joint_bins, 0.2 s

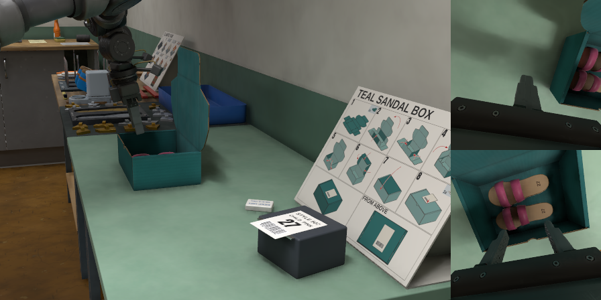R joints 108 -15 -109 84 -71 8 16, 507 82 133, 21 -3 -98, -13 -99 0, 66. L joints 109 42 -113 107 -71 2 -31, 545 302 137, 17 -2 -98, -9 -100 0, 0. Torso joints 697. Base. Camera 151 -1279 463, 39 88 -27, 91 -40 1

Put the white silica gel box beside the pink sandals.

140 154 117 165 141 127 143 153 129 129 128 130 127 128 129 1 126 128 128 128
